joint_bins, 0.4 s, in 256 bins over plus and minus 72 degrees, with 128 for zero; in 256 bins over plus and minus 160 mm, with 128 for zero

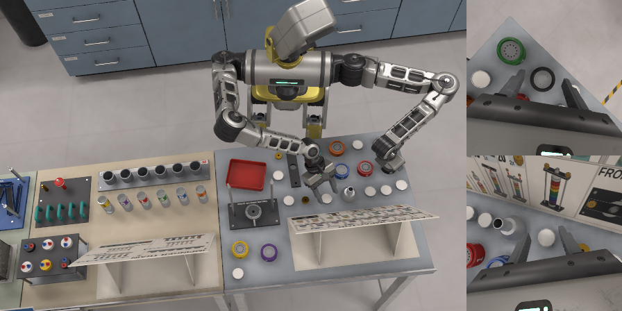R joints 104 -7 -117 97 -118 47 81, 417 162 37, 43 37 -82, 65 -76 0, 56. L joints 100 80 -108 126 85 -107 -3, 274 386 58, -28 32 -91, 76 65 0, 74. Torso joints 309. Base. Camera 1126 25 1625, -47 -12 -88, -10 99 -8

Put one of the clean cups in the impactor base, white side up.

125 127 126 127 124 127 130 130 128 128 128 128 128 128 128 172 128 128 128 128
